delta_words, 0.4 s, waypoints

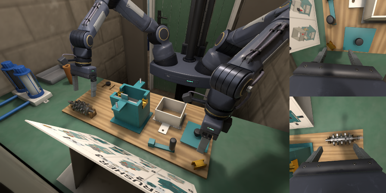R -290 381 513, -14 95 -29, -89 1 45, 100. L 187 407 261, -7 99 -9, 52 11 84, 69. Camera 513, -1 63 77, 100 2 0

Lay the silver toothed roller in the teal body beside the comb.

R left 20 down 27 away 1 tipnear 1 tipleft 1 L left 3 down 18 near 38 tipaway 2 cw 29 tipright 4
